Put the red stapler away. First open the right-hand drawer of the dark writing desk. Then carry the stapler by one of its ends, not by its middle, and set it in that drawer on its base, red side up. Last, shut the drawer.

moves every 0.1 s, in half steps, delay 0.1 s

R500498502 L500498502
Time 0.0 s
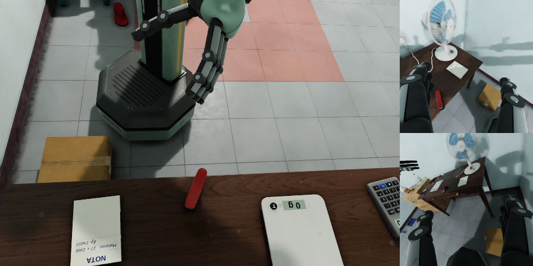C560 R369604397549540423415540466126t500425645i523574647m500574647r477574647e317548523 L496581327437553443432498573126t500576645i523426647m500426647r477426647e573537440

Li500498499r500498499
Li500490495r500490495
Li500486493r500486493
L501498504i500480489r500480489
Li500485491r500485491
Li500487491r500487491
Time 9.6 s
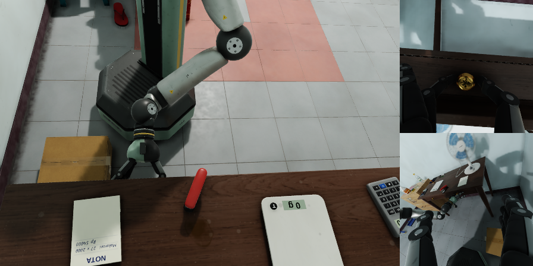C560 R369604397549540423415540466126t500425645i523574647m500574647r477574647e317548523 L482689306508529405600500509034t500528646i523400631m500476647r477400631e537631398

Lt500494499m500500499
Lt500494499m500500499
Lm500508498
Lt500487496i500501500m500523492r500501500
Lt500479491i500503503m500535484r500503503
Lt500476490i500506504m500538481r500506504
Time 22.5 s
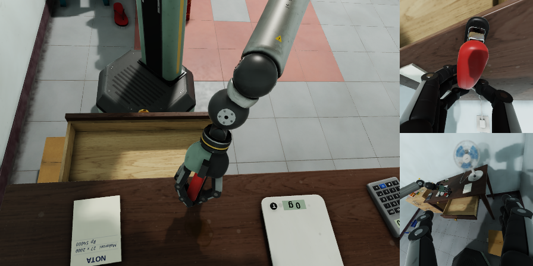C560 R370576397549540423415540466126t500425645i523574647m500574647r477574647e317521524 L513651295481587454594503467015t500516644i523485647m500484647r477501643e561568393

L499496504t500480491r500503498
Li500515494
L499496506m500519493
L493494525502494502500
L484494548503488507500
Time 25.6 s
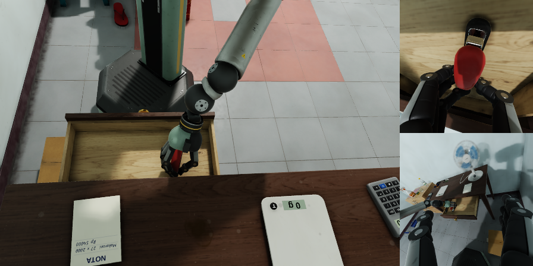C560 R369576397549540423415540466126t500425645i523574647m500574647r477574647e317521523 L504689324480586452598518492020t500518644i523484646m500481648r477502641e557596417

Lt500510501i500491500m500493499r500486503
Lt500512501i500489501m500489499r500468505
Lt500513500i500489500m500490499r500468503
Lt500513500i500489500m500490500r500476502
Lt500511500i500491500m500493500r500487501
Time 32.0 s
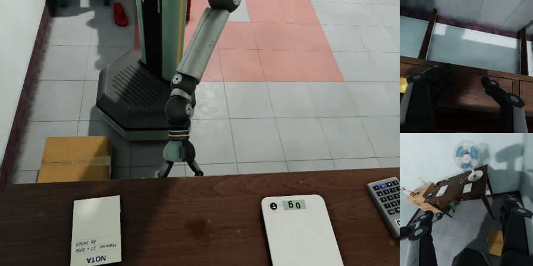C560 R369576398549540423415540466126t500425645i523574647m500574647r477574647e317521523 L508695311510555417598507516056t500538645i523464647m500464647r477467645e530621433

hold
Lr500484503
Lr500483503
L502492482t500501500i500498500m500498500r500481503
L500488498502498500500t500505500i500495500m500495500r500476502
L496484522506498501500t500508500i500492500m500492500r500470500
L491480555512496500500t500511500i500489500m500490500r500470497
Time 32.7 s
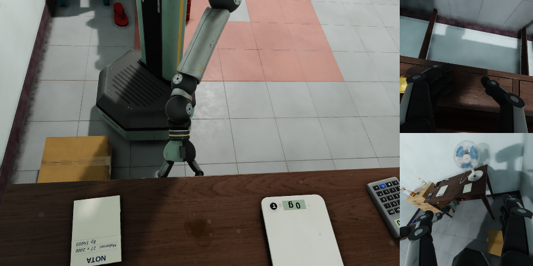C560 R369577397549540423415540466126t500425645i523574647m500574647r477574647e317521523 L508693311510555417598507516060t500540645i523462647m500462647r477455648e531621434

L493476586514498501500t500512500i500488500m500489500r500492498
L493462595514500501500t500513500i500488500m500488500r500503500
L493452593514500501500t500513500i500488500m500488500r500505501
L495448585514498501500t500513500i500489500m500488500r500499501
L495450573512498500500t500512500i500489500m500488500r500494501
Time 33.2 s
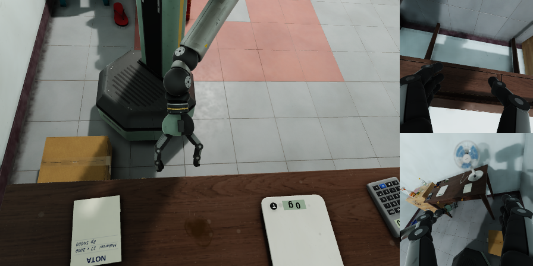C560 R370576398549540423415540466126t500425645i523574647m500574647r477574647e317521524 L506684334510566425598505518094t500556645i523444647m500445647r477441646e541614452

L493458554510500502500t500513500i500489500m500489500r500491501
L496470538508500502500t500512500i500491500m500489500r500492500
L500484520t500509500i500493500m500491500r500493500
Li500494500r500494500
Lt500504500r500496500
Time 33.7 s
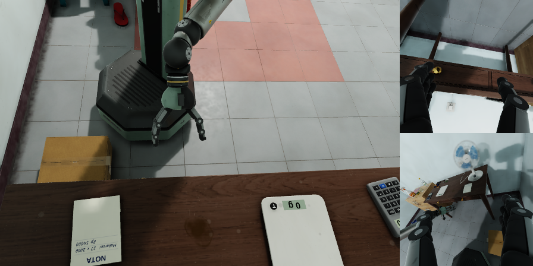C560 R369576397549540423415540466126t500425645i523574647m500574647r477574647e317521523 L505676345510571430598505519126t500573645i523429647m500427647r477429647e545611458

L500500500
hold
hold
hold
hold
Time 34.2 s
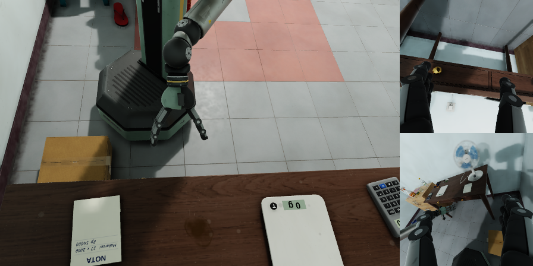C560 R369576397549540423415540466126t500425645i523574647m500574647r477574647e317521523 L504676345510571430598505519126t500576645i523426647m500426647r477426647e545611458

hold
hold
hold
hold
hold
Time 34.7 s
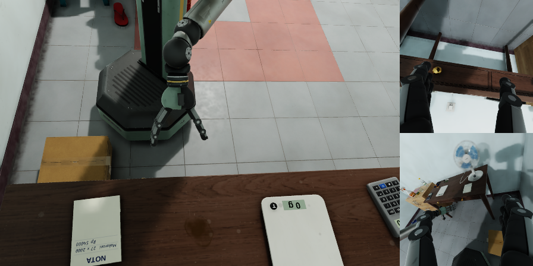C560 R369576397549540423415540466126t500425645i523574647m500574647r477574647e317521523 L504676345510571430598505519126t500576645i523426647m500426647r477426647e545611458

done
